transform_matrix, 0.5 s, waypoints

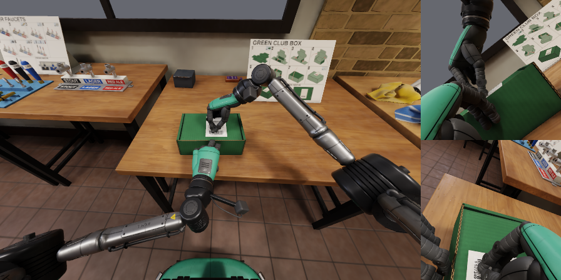R 553 -18 95, -17 12 -98, 35 94 5, 0, tips 16 45 123, 24 52 126, 5 46 122, -10 43 56, -22 41 51. L 478 -13 42, 72 -10 -69, -68 10 -72, 24, tips 15 -27 125, 24 -66 125, 6 -65 125, -10 -40 66, -22 -39 59. Base. Head 0 34. Camera 181 0 435, 68 0 -73, 0 -100 0
right matrix: -0.922 0.350 -0.169 0.553 0.333 0.935 0.119 -0.018 0.199 0.054 -0.978 0.095; gripper: 0.000; thumb: 0.016 0.045 0.123; index: 0.024 0.052 0.126; middle: 0.005 0.046 0.122; ring: -0.010 0.043 0.056; little: -0.022 0.041 0.051
left matrix: -0.148 -0.681 0.717 0.478 -0.989 0.105 -0.104 -0.013 -0.004 -0.725 -0.689 0.042; gripper: 0.024; thumb: 0.015 -0.027 0.125; index: 0.024 -0.066 0.125; middle: 0.006 -0.065 0.125; ring: -0.010 -0.040 0.066; little: -0.022 -0.039 0.059
base: 0.000 0.000 0.000
head: 0.000 0.601

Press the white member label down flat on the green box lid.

right matrix: -0.920 0.349 -0.179 0.531 0.332 0.936 0.118 -0.018 0.209 0.049 -0.977 0.090; thumb: 0.017 0.053 0.120; index: 0.023 0.045 0.124; middle: 0.006 0.046 0.123
left matrix: -0.144 -0.689 0.710 0.481 -0.990 0.102 -0.102 -0.013 -0.002 -0.717 -0.697 0.041; gripper: 0.026; index: 0.024 -0.065 0.126; middle: 0.006 -0.071 0.126; little: -0.021 -0.039 0.059
base: -0.001 0.000 0.000
head: -0.001 0.601
